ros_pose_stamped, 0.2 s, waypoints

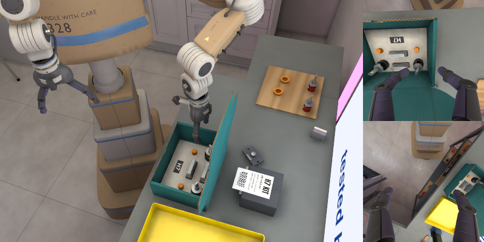R 343 -51 338, 0 0 -100, 0 100 0, 126, tips 0 -74 146, 0 74 147. L 366 316 134, 2 4 -100, -87 50 1, 61, tips 0 39 146, 0 -39 146. Base. Camera 950 209 985, -60 4 -80, 17 98 -7
right_pose: {position: {x: 0.3426, y: -0.0507, z: 0.3378}, orientation: {x: 0.000, y: -1.000, z: 0.001, w: 0.001}}
right_gripper: {position: 0.1261}
right_thumb: {thumb_x: 0.0000, thumb_y: -0.0744, thumb_z: 0.1461}
right_index: {index_x: 0.0000, index_y: 0.0736, index_z: 0.1467}
left_pose: {position: {x: 0.3661, y: 0.3164, z: 0.1337}, orientation: {x: -0.500, y: 0.865, z: 0.015, w: 0.019}}
left_gripper: {position: 0.0613}
left_thumb: {thumb_x: 0.0000, thumb_y: 0.0394, thumb_z: 0.1458}
left_index: {index_x: 0.0000, index_y: -0.0385, index_z: 0.1464}
base: {forward: 0.0000, left: 0.0000, turn_left: 0.000}

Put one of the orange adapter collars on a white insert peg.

right_pose: {position: {x: 0.3429, y: -0.0511, z: 0.3380}, orientation: {x: 0.000, y: -1.000, z: 0.001, w: 0.000}}
left_pose: {position: {x: 0.3240, y: 0.3548, z: 0.1350}, orientation: {x: -0.500, y: 0.865, z: 0.023, w: 0.029}}
left_gripper: {position: 0.0615}
left_thumb: {thumb_x: 0.0000, thumb_y: 0.0401, thumb_z: 0.1459}
left_index: {index_x: 0.0000, index_y: -0.0385, index_z: 0.1465}
base: {forward: -0.0001, left: 0.0000, turn_left: 0.001}
